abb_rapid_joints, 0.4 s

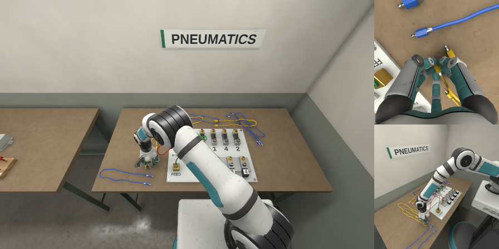R joints -45 62 83 6 40 29, 455 413 26, -11 -2 -99, 98 18 -12, 17, tips 0 -15 146, 11 -2 146, 10 12 145, -12 15 146, -13 -2 146. Torso joints 841. Base. Camera 20 191 933, 64 0 -77, 0 -100 0
MoveAbsJ [-44.6,62.3,83.1,5.7,40.2,29.5], vmax, fine, tool0;
g_MoveTo 17.4;
Set_thumb [0.0,-14.6,146.3];
Set_index [11.1,-2.3,145.8];
Set_middle [10.4,12.4,145.4];
Set_ring [-12.4,14.8,145.8];
Set_little [-12.6,-2.4,146.4];
Set_torso [841.5];
Set_base [0.0,0.0,0.0];

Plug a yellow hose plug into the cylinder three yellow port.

MoveAbsJ [-44.6,61.6,83.5,5.6,40.6,29.6], vmax, fine, tool0;
g_MoveTo 2.7;
Set_thumb [0.0,-6.6,142.3];
Set_index [-0.1,-0.7,139.8];
Set_middle [1.4,5.4,140.4];
Set_ring [-3.5,6.9,139.8];
Set_little [1.5,-2.5,138.5];
Set_base [-0.1,0.0,0.0];
